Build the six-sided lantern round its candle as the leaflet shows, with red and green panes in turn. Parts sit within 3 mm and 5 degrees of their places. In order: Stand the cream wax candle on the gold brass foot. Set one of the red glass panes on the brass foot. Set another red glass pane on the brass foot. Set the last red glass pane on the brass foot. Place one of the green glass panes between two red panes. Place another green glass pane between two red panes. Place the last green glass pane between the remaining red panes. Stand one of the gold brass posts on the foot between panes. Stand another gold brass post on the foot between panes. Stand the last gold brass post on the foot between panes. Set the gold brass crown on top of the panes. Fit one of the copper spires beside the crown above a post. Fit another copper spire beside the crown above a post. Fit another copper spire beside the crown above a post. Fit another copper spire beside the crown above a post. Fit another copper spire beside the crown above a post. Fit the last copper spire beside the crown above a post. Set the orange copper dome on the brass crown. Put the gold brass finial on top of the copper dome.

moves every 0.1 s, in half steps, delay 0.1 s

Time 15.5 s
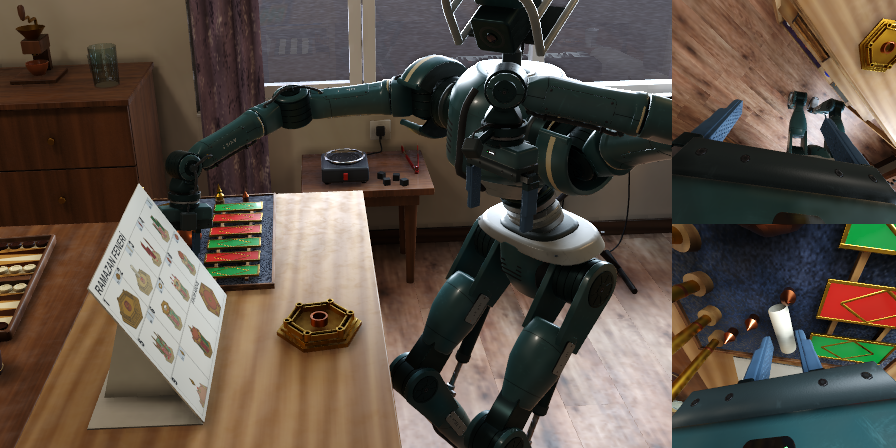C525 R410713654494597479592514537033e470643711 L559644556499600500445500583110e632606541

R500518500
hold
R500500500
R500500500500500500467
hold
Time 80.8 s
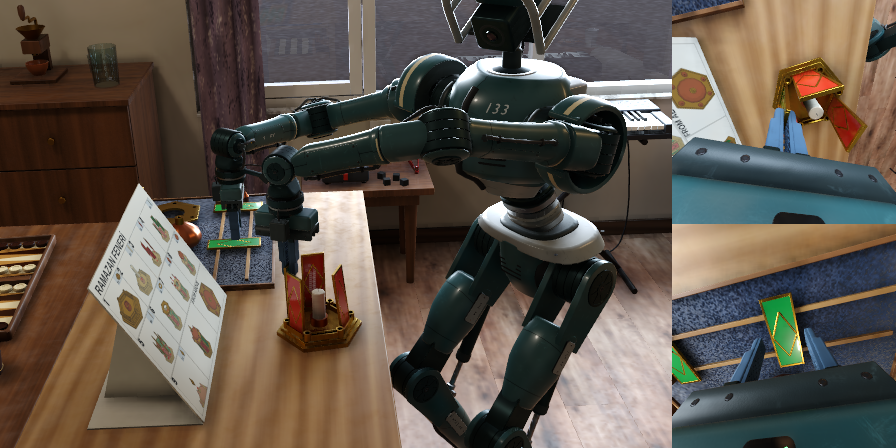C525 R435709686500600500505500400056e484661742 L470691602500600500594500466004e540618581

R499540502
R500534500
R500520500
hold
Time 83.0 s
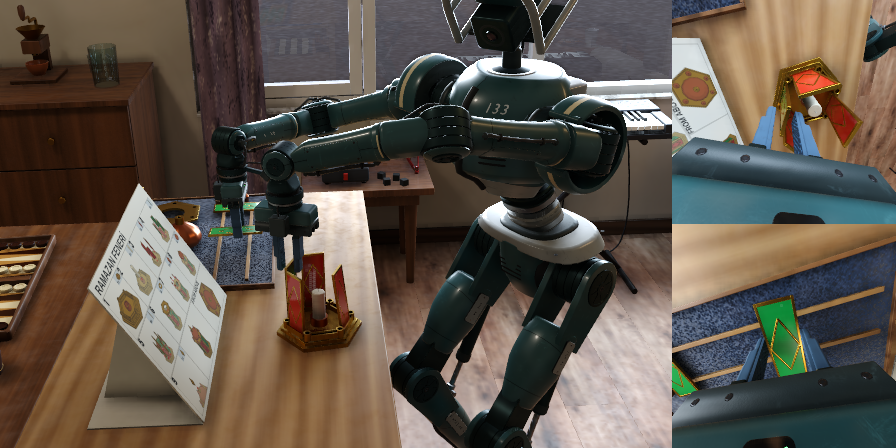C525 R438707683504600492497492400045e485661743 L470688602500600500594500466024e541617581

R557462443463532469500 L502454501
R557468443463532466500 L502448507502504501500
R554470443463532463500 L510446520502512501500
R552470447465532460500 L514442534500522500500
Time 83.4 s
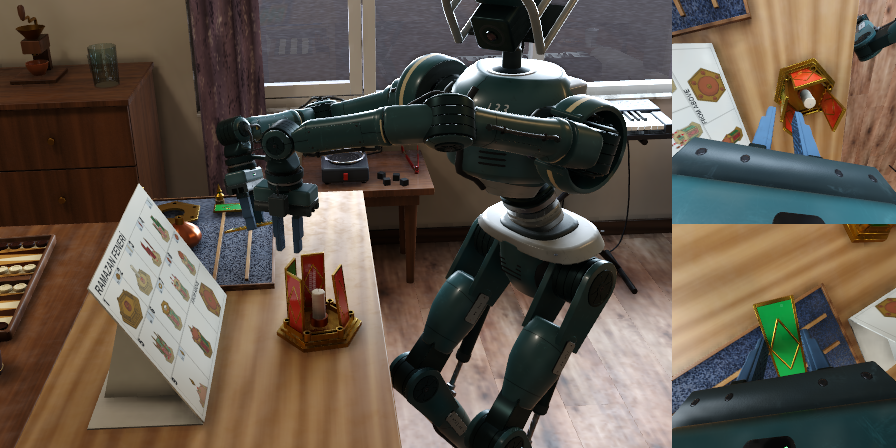C525 R450699670521590462470469410045e487661746 L471678603500600500593501464024e542612582

R551470448466530459500 L520440549498532499500
R551470448468526457500 L525440560501538498500
R549468450470524454500 L530442566501542498500
R548468448471522452500 L530444569500542500500
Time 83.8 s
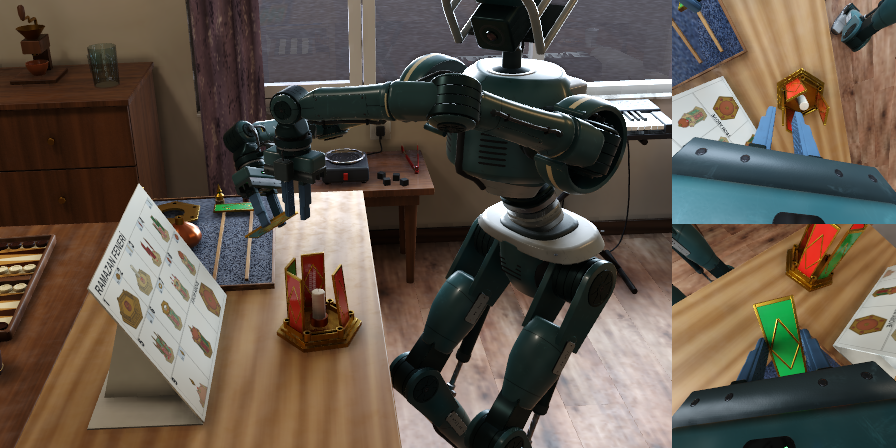C525 R460692659535569436441463428045e491664749 L476665614500600500582500442024e544604584

R549468450471520452500 L528446568500542500500
R551466451472516451500 L528452565501542498500
R551462448474514449500 L526462561501538498500
R555462446474512449500 L522474553500532500500
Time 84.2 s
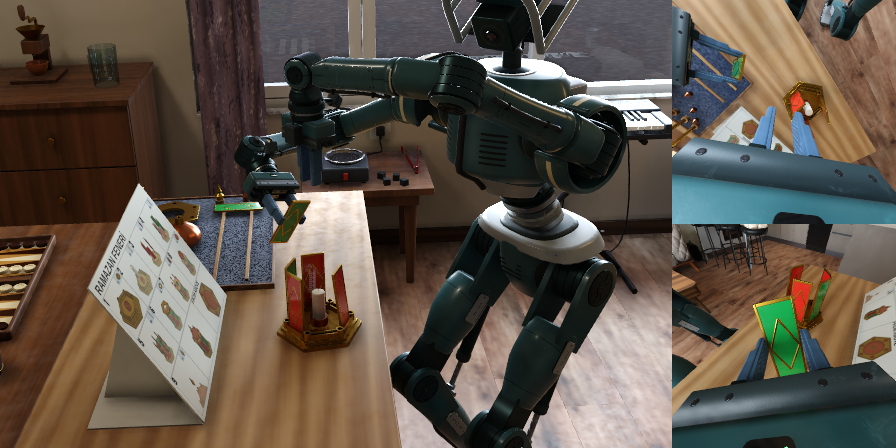C525 R471685648544538419420475445045e494670750 L482654628500600500560500420024e546598588

R557460446475508450500e525552481 L514502534500522500500
R556462447477504454500 L508528516500512500500
R546468454483502466500 L502542507
R533476467490502477500 L500538503
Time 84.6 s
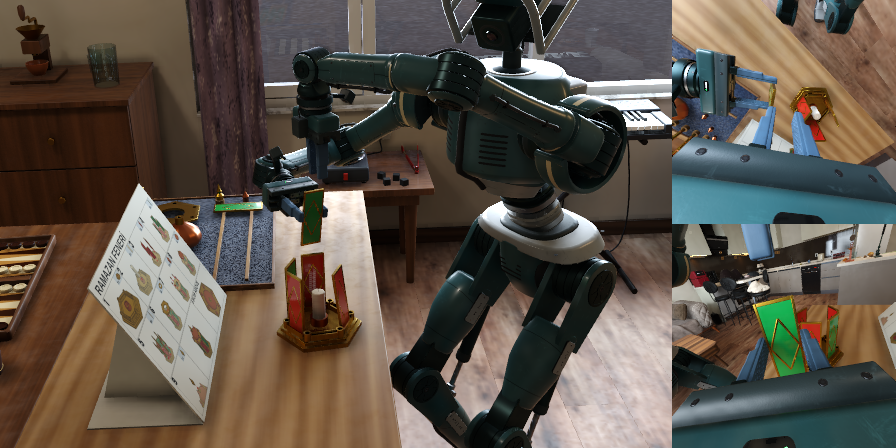C525 R482677636548507412412496452045e499680746 L485655635500600500548500412024e546597590

R518488484494500488500 L500524500
hold
hold
hold
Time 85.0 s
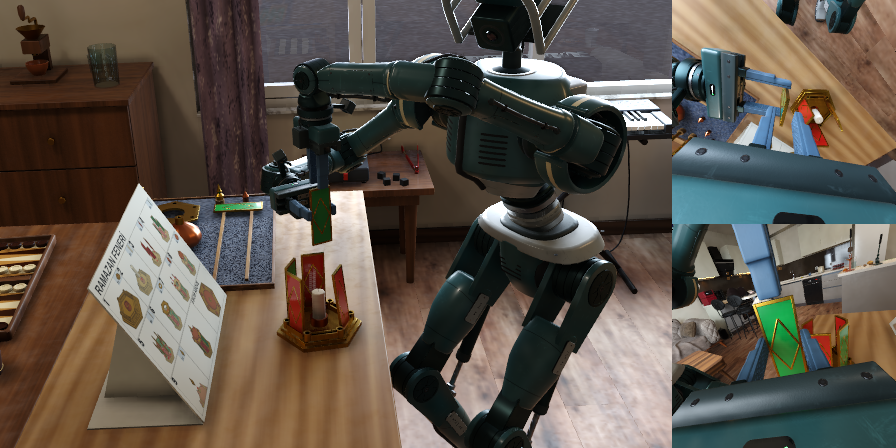C525 R486675633548500412412500452045e500684744 L485660635500600500548500412024e545599590

hold
L502516501503500500500
L503530500504500501489
L503534500
L500528500
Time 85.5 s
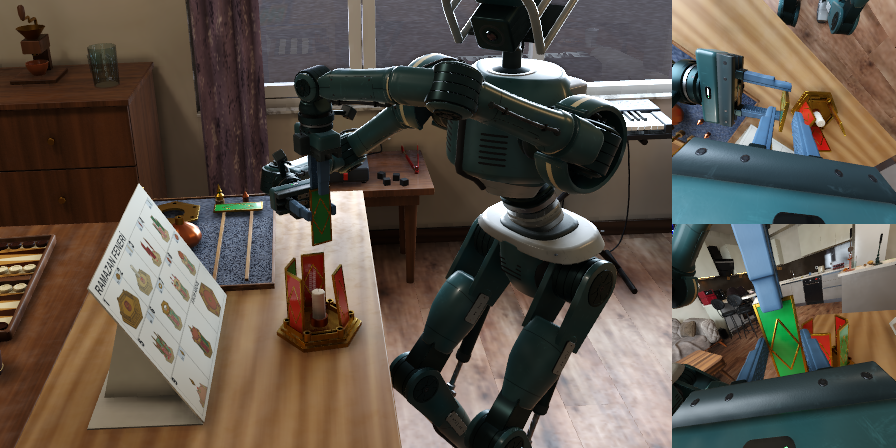C525 R486675633548500412412500452045e500684744 L485665635500600502548502412015e544601588

L500518500
hold
hold
L500500500500500500487
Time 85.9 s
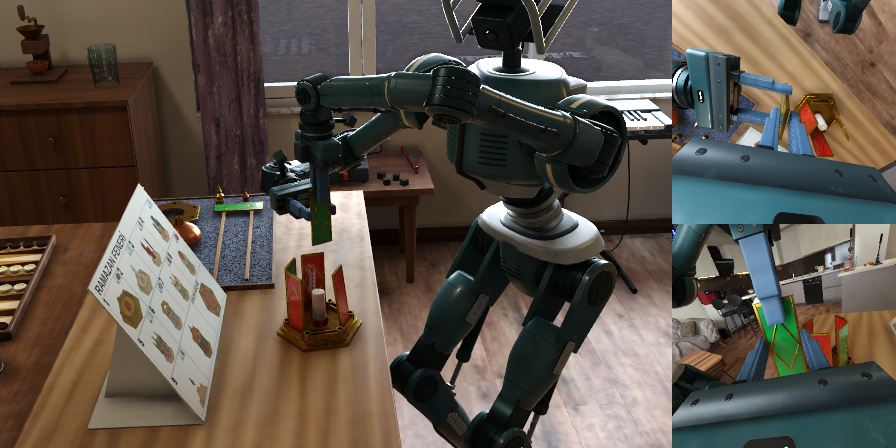C525 R486675633548500412412500452045e500684744 L485667635500600502548502412013e544602587

hold
hold
hold
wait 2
R500498500500500500511
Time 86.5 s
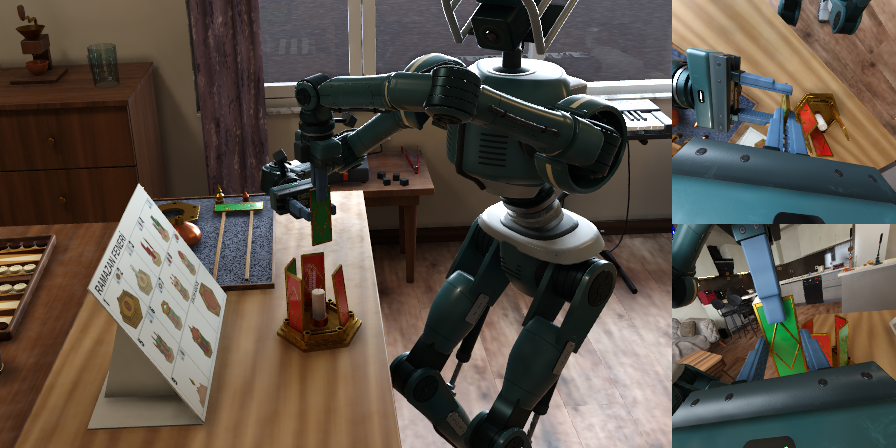C525 R486675633548500412412500452045e500683744 L485667635500600502548502412004e544602587

hold
R500500500
hold
R495500509 L505498491
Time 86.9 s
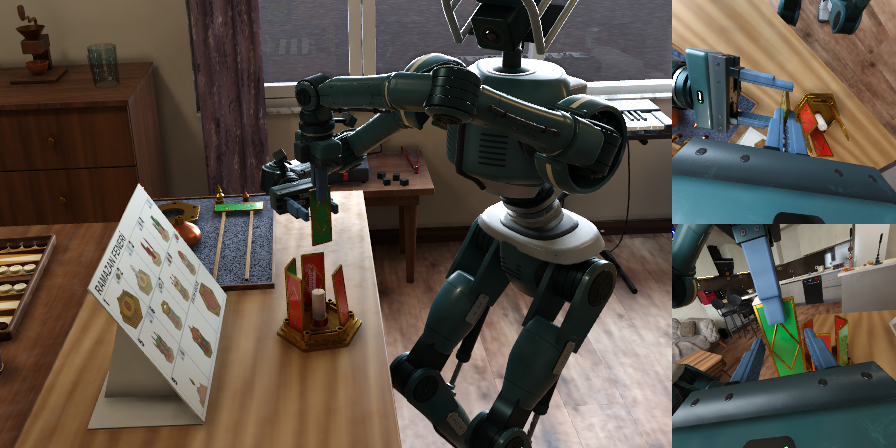C525 R486674633548500412412500452056e500683744 L485667635500600502548502412004e544602587

R488500526 L515498474e516486477
R474504546502500507500 L536500454500502500500
R463512567508500516500 L558500436500506500500
R454520586513500528500 L573502420500510500500
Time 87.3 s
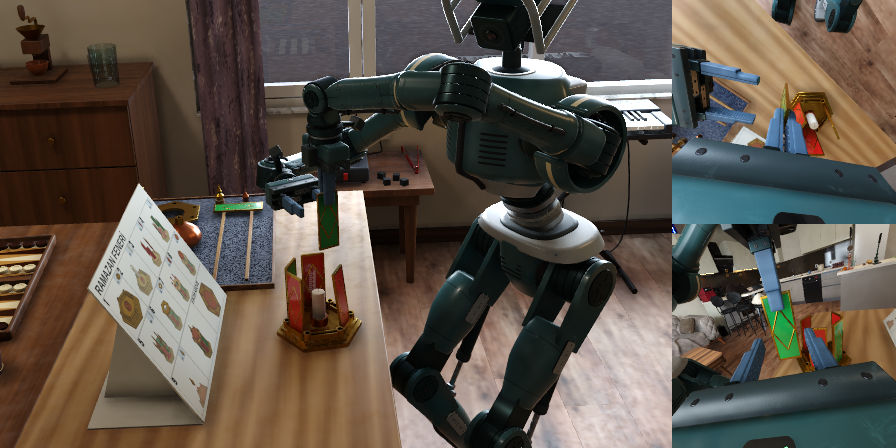C525 R482675640548503412412498452056e501681747 L490667628499600502547502412004e547599582

R449528598518496539500e501442551 L580504413498514499500
R447532603523492546500e500438546 L577508408498516499500
R446532602525490550500 L566510402500516497500
R448532599526488551500 L543514396500516497500
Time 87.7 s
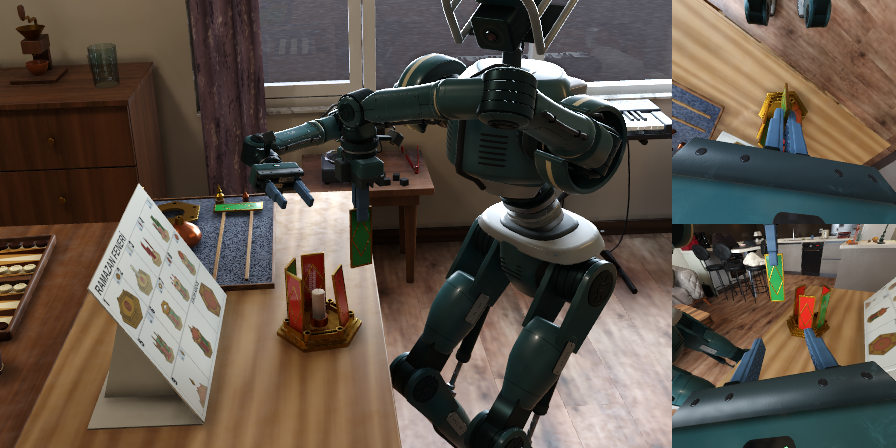C525 R471681662545530416417480448056e501669758 L506668608499600501537502407004e562597563

R452532594528484549500 L512520390498516499500
R452530592528482549500 L475526395498516499500e520530468
R452530592529480548500 L444530406498514499500e489534489
R452530592530478546500 L422532431498514499500e458538508
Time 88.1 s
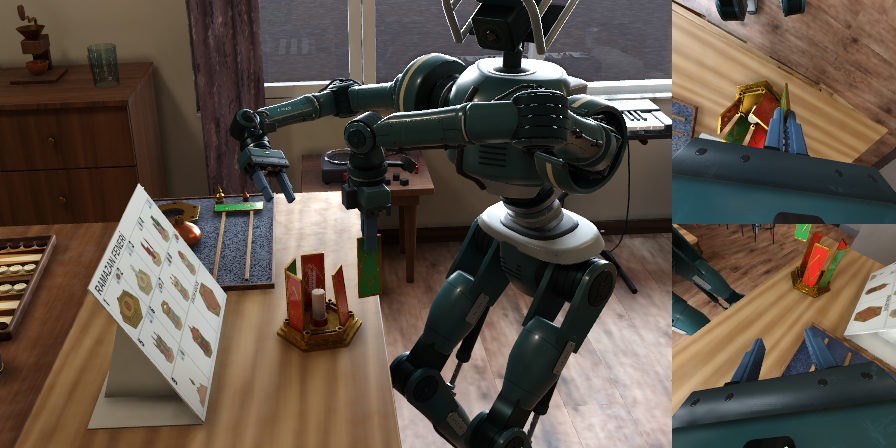C525 R461687682537561430434464434056e501655764 L506673586500600501526501404004e572602551

R452528592531474545500 L408534459499512502500e436540526
R453526593531472542500 L417536486499510502500
R452526594533472539500 L441534507499506502500
R449526598535470537500 L465530519
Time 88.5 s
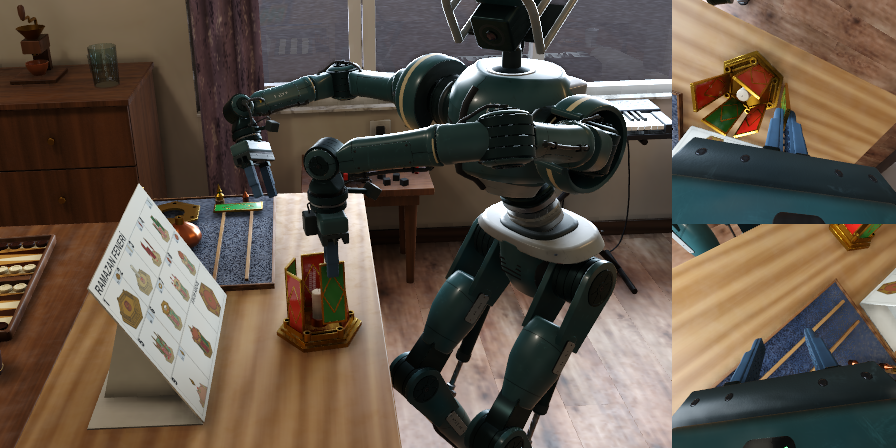C525 R451693702525585453461465415056e501644767 L489681578501600501519500402004e561611555

R449524602536468535500 L484526523
R446528605535468533500 L495520519
R445530607535470530500
R449534598533472523500 L498502503
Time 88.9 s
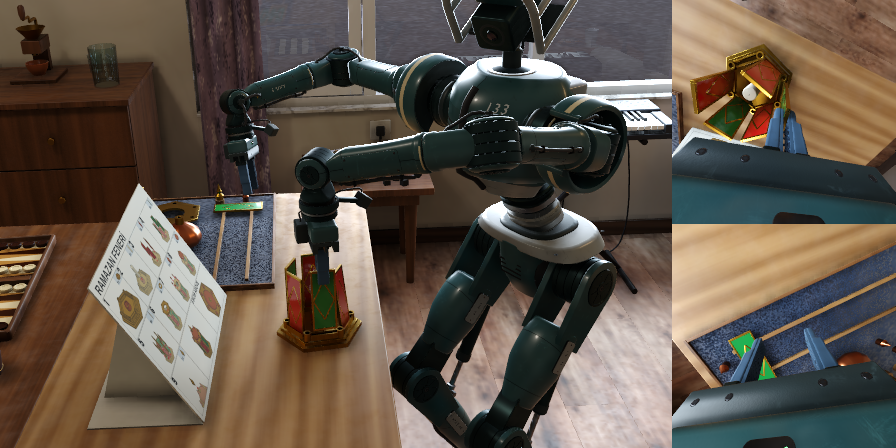C525 R440699724510598482489483402056e501635767 L486686582500600500518500402004e556614559

R460536578526478518500
R473540550517486511500e500528500 Le499500502
R487536523
R496528502502498501500 L500498500
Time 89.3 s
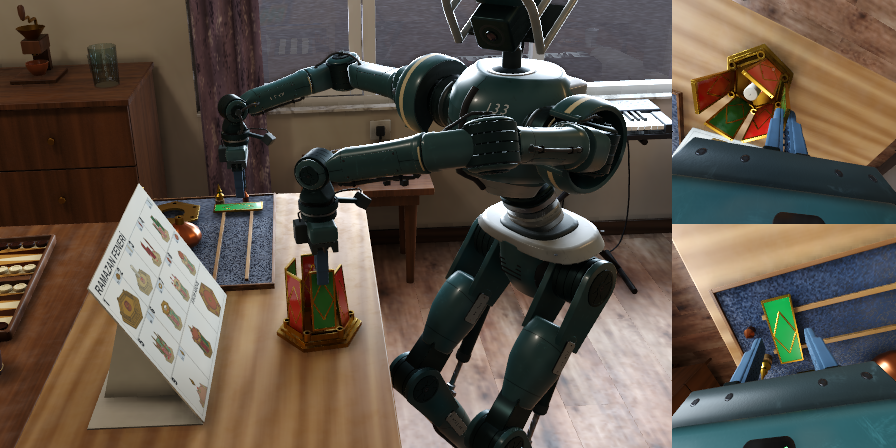C525 R432707739500600499505499400056e501640767 L486686582500600500518500402004e556614559

R500516500
hold
R501500498
hold
hold
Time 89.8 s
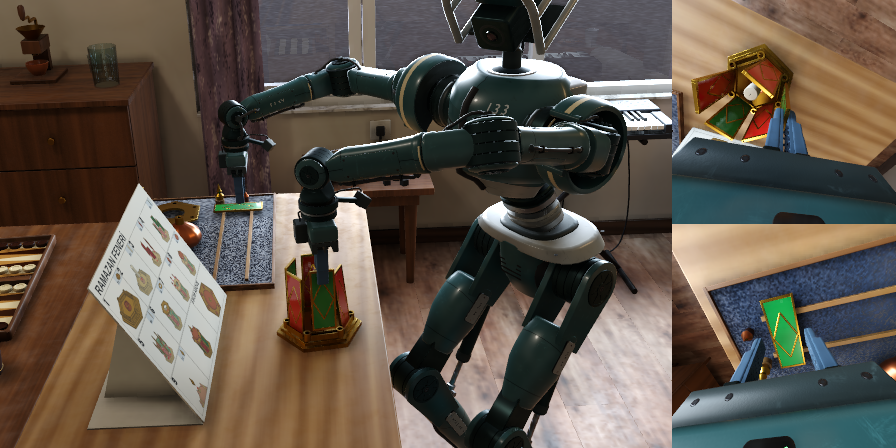C525 R432709739500600500505500400056e501641767 L486685582500600500518500402004e556614559

hold
L500504500
L498508499
L500510497
L500510497
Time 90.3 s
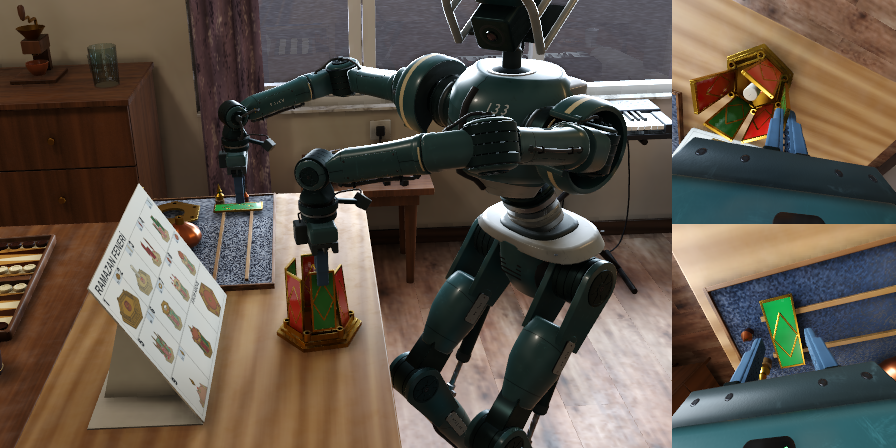C525 R432709739500600500505500400056e501641767 L486686582500600500518500402004e555615559

L499506502
L498502506
L498502509
L498502509
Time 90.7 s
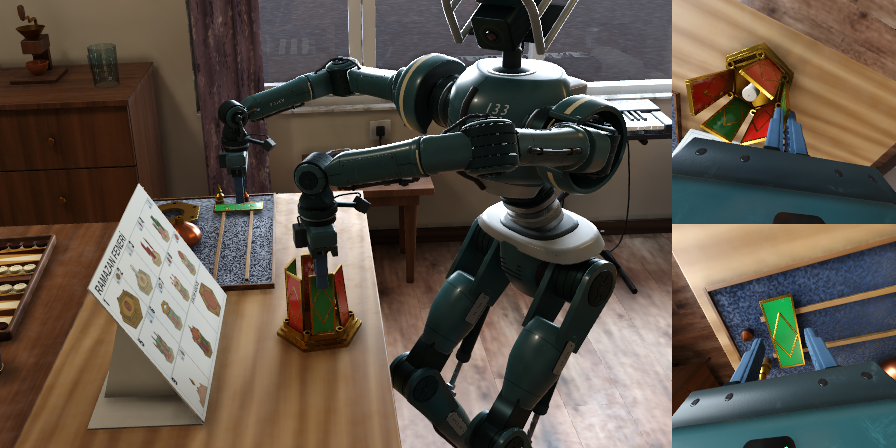C525 R432709739500600500505500400056e501641767 L485688582500600500518500402004e555615559

hold
L499502502
L500506500
L500508500
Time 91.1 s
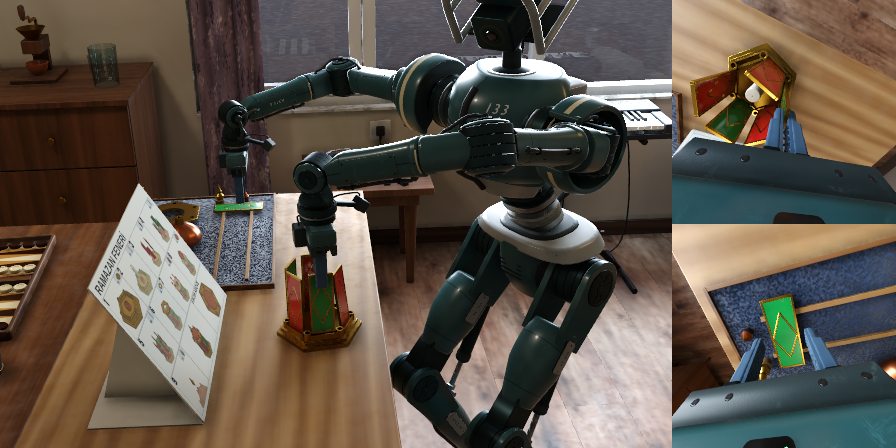C525 R432709739500600500505500400056e501641767 L485688584500600500518500402004e554616560

L500510500
L500510500
L500510500
L500508500
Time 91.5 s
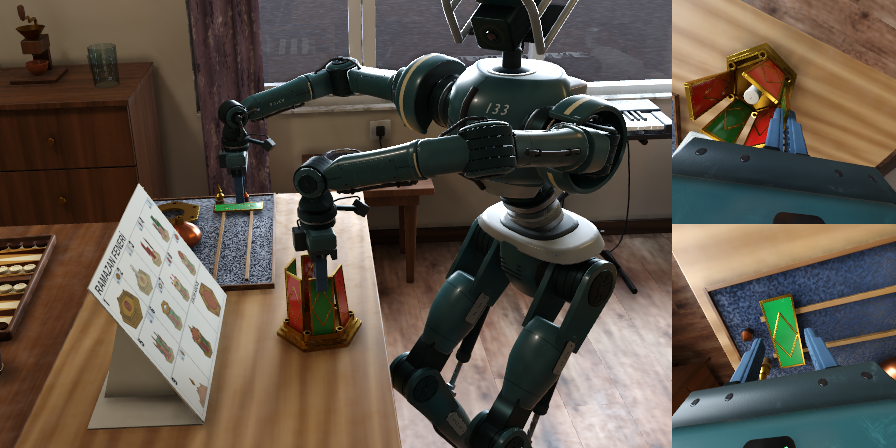C525 R432709739500600500505500400056e501641767 L485690584500600500518500402004e554617559

L500508500
L500510500
hold
L500500500
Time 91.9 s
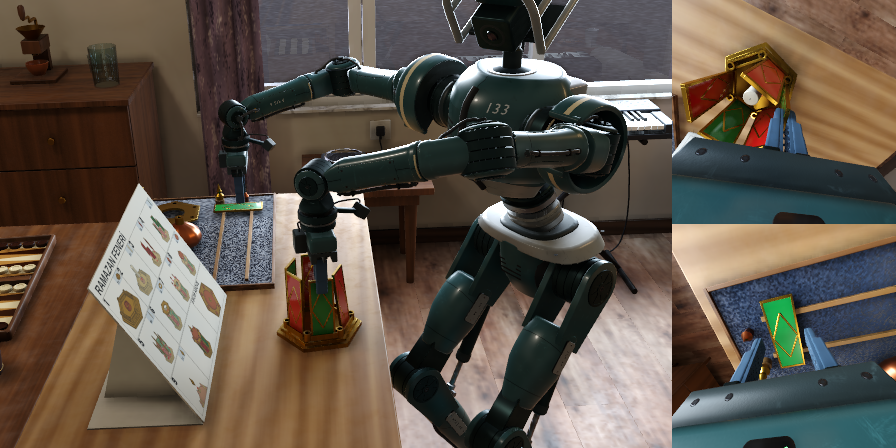C525 R432709739500600500505500400056e501641767 L485691584500600500518500402004e554617559

hold
hold
hold
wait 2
R498516499 L500500500500502500510
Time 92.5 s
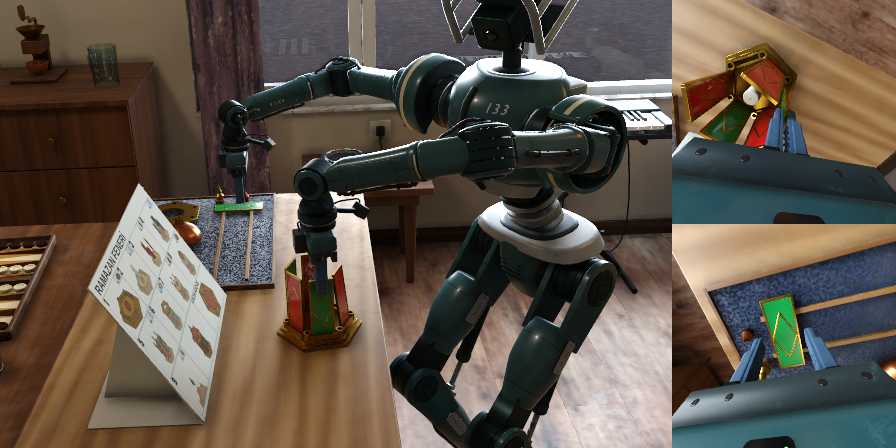C525 R432709739500600500505500400056e501641767 L485691584500600500518500402004e554617559

R497532500 L500500500500502500507
R497540500
R498532499
R501518498
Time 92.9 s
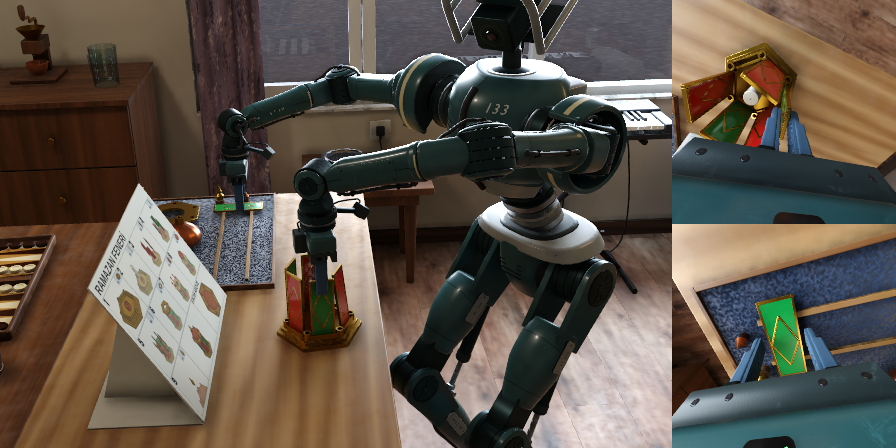C525 R432716739500600500505500400056e500646766 L485691584500600500517500402011e554617559

R500506500
hold
R500500500500500500460
R500500500500500500460
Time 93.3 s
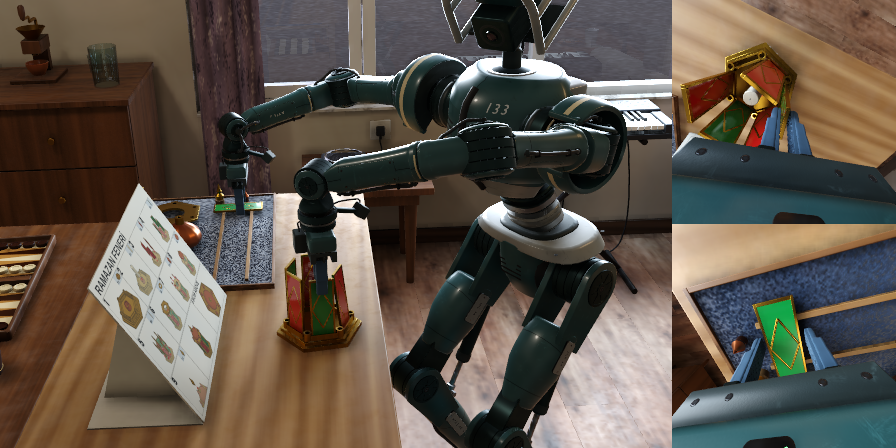C525 R432717739500600500505500400055e500648766 L485691584500600500517500402011e554617559

R500500500500500500460
R500500500500500500490
R500500500500500500490
R500500500500500500490
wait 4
R500482500 L500500500500500500513
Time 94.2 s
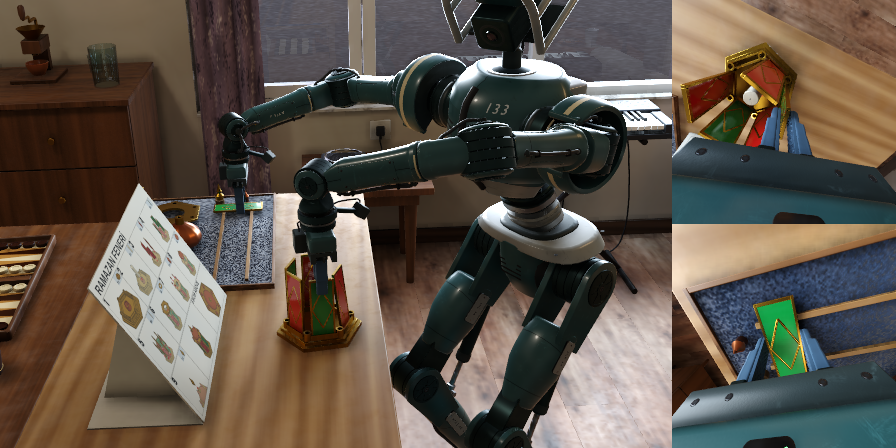C525 R432717739500600500505500400045e500648766 L485691584500600500517500402011e554617559

R501464498
R507454488497504498500 L500488500
R515456471489508494500 L500476500
R531458441480516487500 L500464500
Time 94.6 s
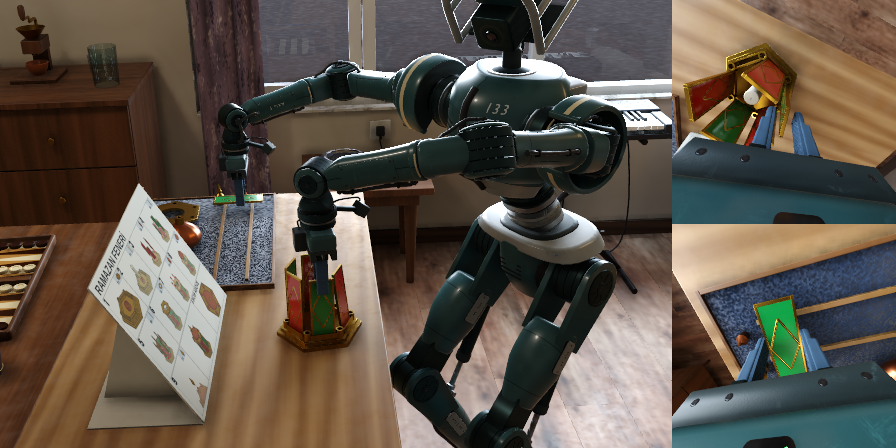C525 R433709736502600496502496400045e501642767 L485689584500600500517500402024e554616559

R549460411472524481500 L500458500
R557464395468528475500 L500452503500498500500
R558466390465532470500 L500450510
R558470390463532466500 L500450526500496500500
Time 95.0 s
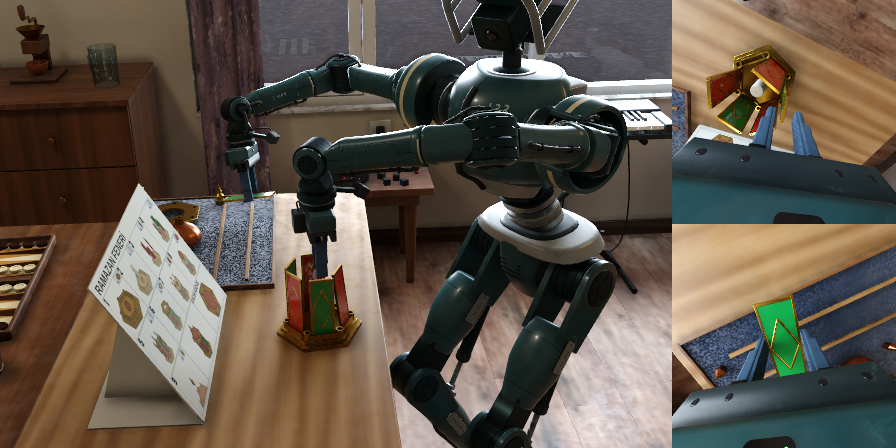C525 R443702718513596476483478404045e501639767 L485680584500600500518500402024e555613560

R557470395464532465500 L498448542498492499500
R554470398465530460500 L498450562498490499500
R552470401466528459500 L498452577500486500500
R551470402468526457500 L499452586500484500500
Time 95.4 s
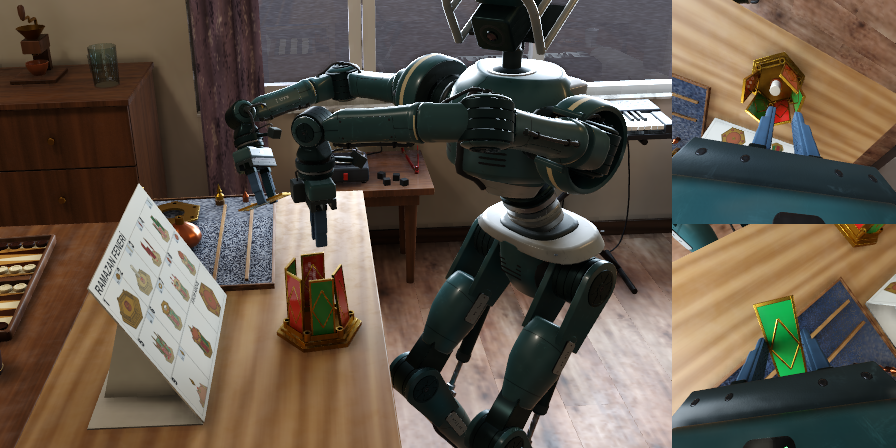C525 R454695695529580448454464419045e501644766 L485669595500600500524500403024e554607564

R549468404469524455500 L499454586500484500500
R549468404470522454500e501560483 L498454587500484500500
R549468404471520452500e503564480 L498456587500484500500
R551466402472518451500e502564474 L499458586500486500500
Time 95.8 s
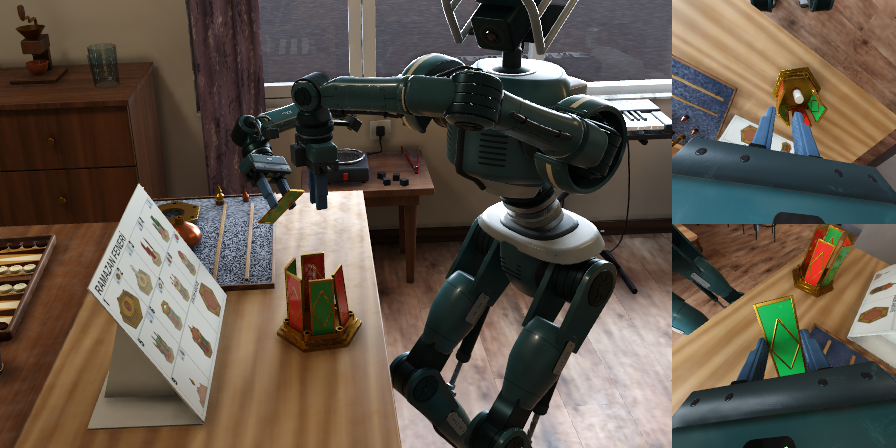C525 R465689674540554426430467437045e500655764 L485659614500600500536500407024e551601574

R552464401474514449500e502566468 L499462583500486500500
R554462398475512450500e502568461 L499470576500488500500
R555462396477508452500 L498480567500488500500
R553466399479506458500 L498506544
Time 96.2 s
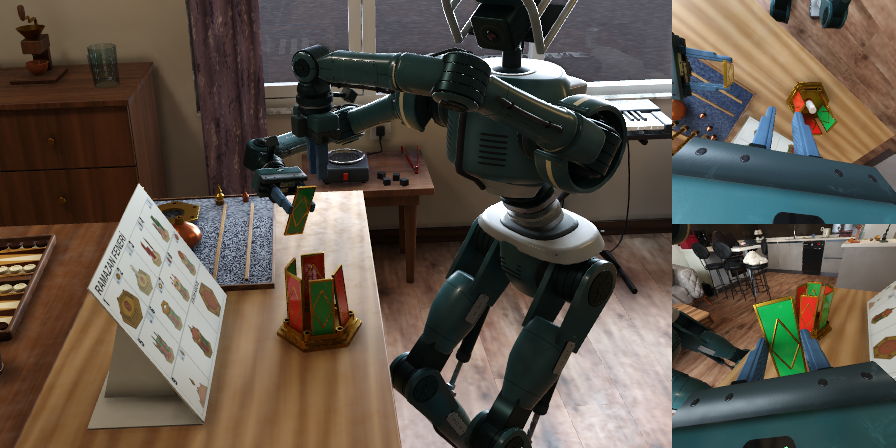C525 R476681653547522414415485450045e501670757 L485652631500600500545499411024e547596587

R548470408483504466500 L500532520502496501500
R537476430488502476500 L499542504
R523484454493500487500 L500538500500500500500
R512494479496500495500 L500524500
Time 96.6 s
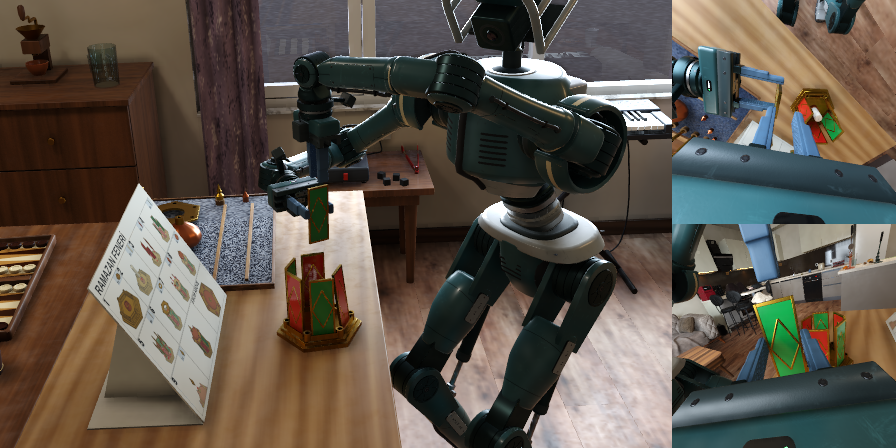C525 R485675635548501412412499452045e500681746 L485657635500600500548500412024e545598590

hold
L500500500
hold
hold
L502514501502498501500
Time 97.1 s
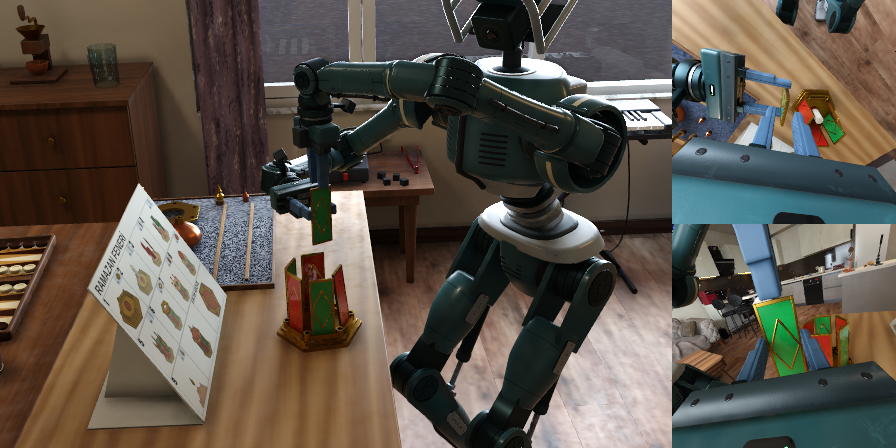C525 R486674633548500412412500452045e500683744 L485660635500600500547500412024e545599590

L504528501503496502489
L503534500
L500530500
L499518502
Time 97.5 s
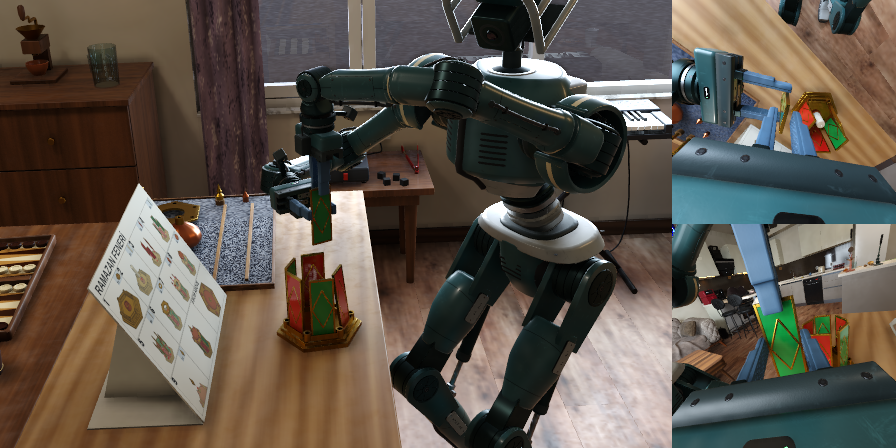C525 R486674633548500412412500452045e500683744 L486664635499600501549502413015e545600588

hold
hold
L501500498500500500487
hold
